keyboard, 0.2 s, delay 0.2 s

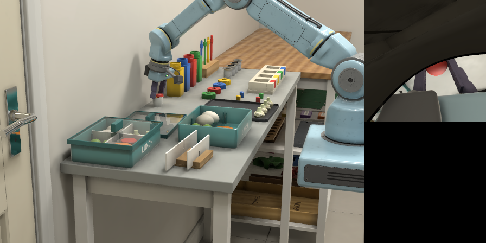R -92 471 1972, -18 98 9, 48 0 87, 40. Base. Camera 516, 0 28 96, 100 0 0

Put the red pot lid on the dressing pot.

> r2 x4
